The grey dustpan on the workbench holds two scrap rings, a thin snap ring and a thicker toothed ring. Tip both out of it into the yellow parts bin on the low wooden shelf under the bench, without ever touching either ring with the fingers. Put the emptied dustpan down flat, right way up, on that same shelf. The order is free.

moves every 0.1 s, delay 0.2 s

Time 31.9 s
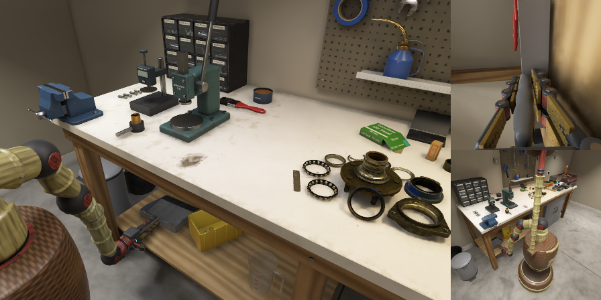C531 R412773533551508586496600494021e372667449

hold
Re500504498
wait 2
R500500499
R500502499
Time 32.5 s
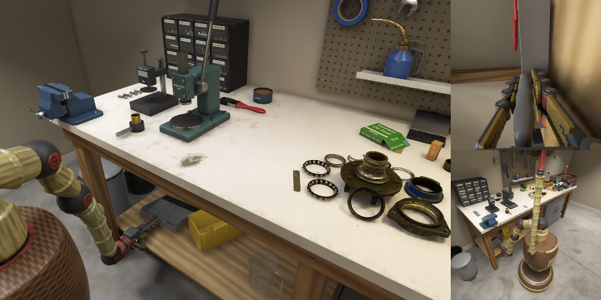C531 R412773534551508586496600494021e372667449

R500502499
R500501500500500500523
hold
hold
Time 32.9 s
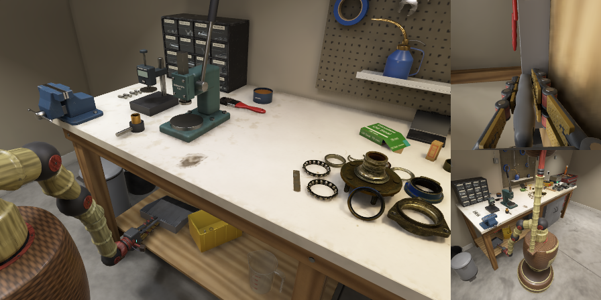C531 R412775534551507586496600494021e372668448

hold
hold
hold
hold
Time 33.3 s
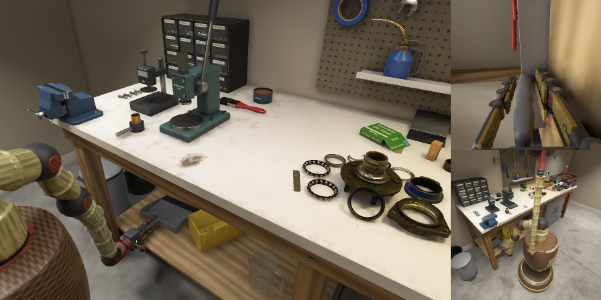C531 R412775534551507586496600494039e372669448

hold
R500498499
R498497495
R495496490
R490496481
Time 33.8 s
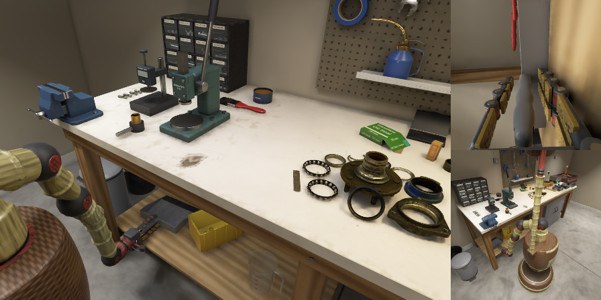C531 R412775533551507586496600494045e372669448

R485496473
R481495467
R479494462
R478493460
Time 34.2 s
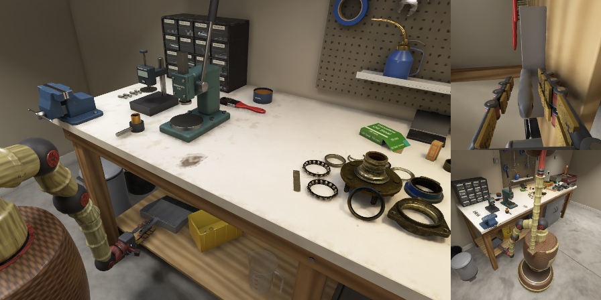C531 R408774526551508586496600493045e369666449

R479492461
R479490462
R479487462
R482485466
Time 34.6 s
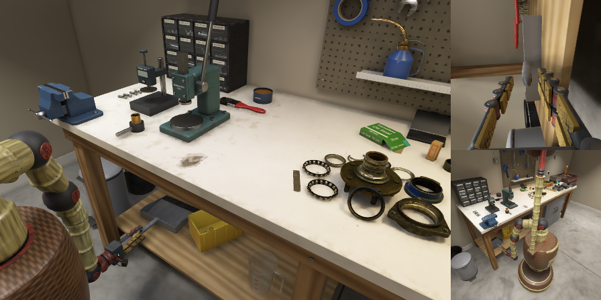C531 R397772509551508586496600493045e363662448

R485485472
R490487481
R494490489
R497494496
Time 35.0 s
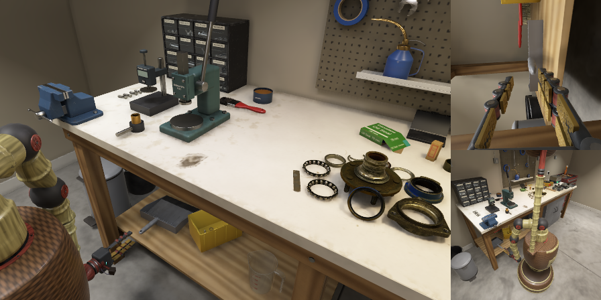C531 R390766495551508586496600493045e354658447

hold
hold
hold
hold
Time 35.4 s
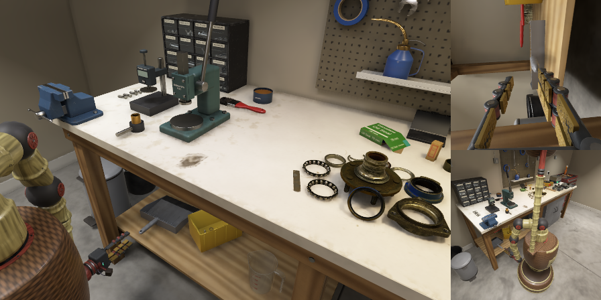C531 R388765494551508586496600493045e352656446

hold
R500499500
hold
hold
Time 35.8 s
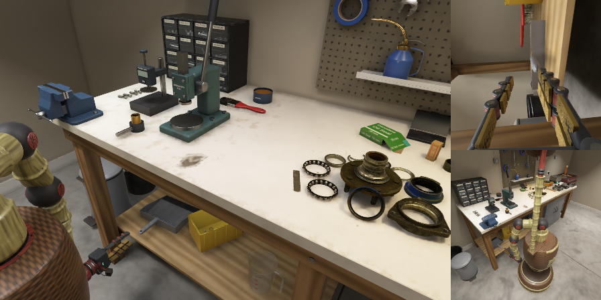C531 R388765494551508586496600494045e352656446

hold
hold
hold
hold
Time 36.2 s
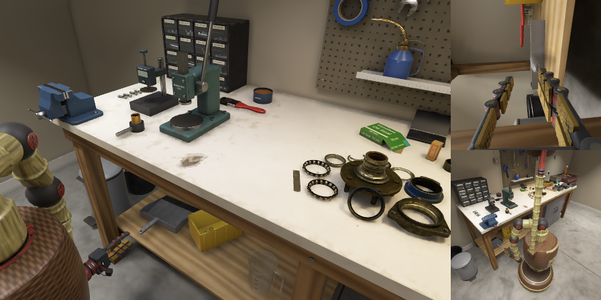C531 R388765494551508586496600494045e352656446

done
